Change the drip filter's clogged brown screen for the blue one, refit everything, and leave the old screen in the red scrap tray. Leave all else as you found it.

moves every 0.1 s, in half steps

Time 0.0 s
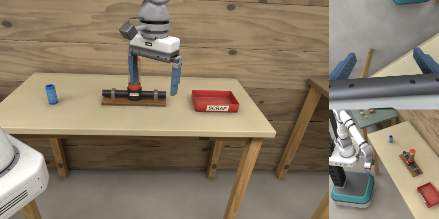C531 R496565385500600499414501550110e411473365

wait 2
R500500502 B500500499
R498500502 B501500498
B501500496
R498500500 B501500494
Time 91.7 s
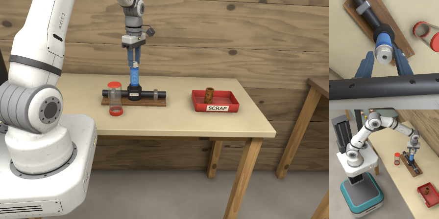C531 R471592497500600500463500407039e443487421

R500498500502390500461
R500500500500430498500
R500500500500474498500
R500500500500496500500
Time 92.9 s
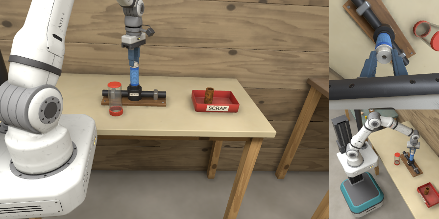C531 R471591497500600500442500419027e443487420

R500500502500618500500
R500500502500618500500
R500500502500616500500
R500500502500616500500
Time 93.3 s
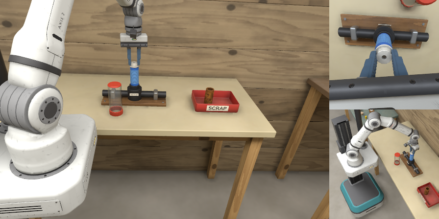C531 R471591497500600500400500490027e443486420

R500500502500618502500
R500500502500618502500
R502500502500616502500
R502500502500616502500
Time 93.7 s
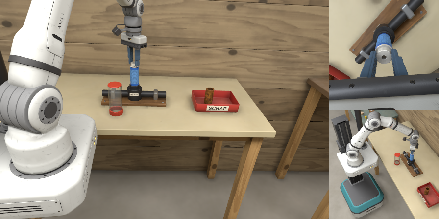C531 R470592497500600500421500561027e443486420

R502500502500618500500
R502500500500618500500
R502500500500616500500
R502500500500616502500
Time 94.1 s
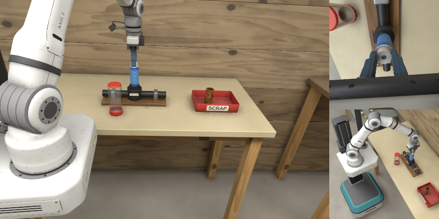C531 R470592497500600500505500600027e443486420

R502500500500616502500
R502500500498618500500
R502500500498618500500
R502500500498616500500
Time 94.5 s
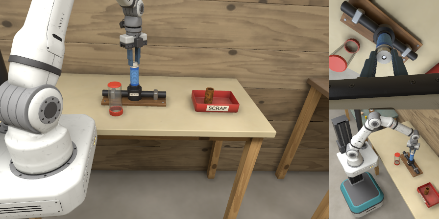C531 R470592497500600500579500562027e443487421

R502500500498608500500
R500500500500570502500
hold
R500500500500504500500
